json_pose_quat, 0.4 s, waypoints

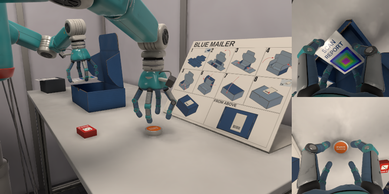R 438 -432 57, 1 1 -100, -63 78 0, 69, tips 0 -41 123, 41 0 123, 0 41 124, -41 0 123. L 401 48 120, 9 0 -100, 4 100 0, 68, tips 0 45 123, 57 0 123, 0 -37 123, -56 0 124. Base. Camera 73 -947 244, 54 82 -21, 83 -55 -2
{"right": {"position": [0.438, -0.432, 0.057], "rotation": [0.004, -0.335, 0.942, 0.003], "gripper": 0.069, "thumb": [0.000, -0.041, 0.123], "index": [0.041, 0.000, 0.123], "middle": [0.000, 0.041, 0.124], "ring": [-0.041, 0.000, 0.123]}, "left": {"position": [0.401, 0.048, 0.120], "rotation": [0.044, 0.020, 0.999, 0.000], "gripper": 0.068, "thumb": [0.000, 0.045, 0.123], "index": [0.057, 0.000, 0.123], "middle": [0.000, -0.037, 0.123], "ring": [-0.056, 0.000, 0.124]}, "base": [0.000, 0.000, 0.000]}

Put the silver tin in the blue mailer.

{"right": {"position": [0.438, -0.431, 0.058], "gripper": 0.068, "middle": [0.000, 0.041, 0.123]}, "left": {"position": [0.438, 0.042, 0.110], "rotation": [0.048, 0.019, 0.999, -0.003], "gripper": 0.054, "thumb": [0.000, 0.031, 0.121], "index": [0.028, 0.002, 0.121], "middle": [0.004, -0.013, 0.116], "ring": [-0.029, 0.002, 0.122]}, "base": [-0.001, 0.000, 0.000]}
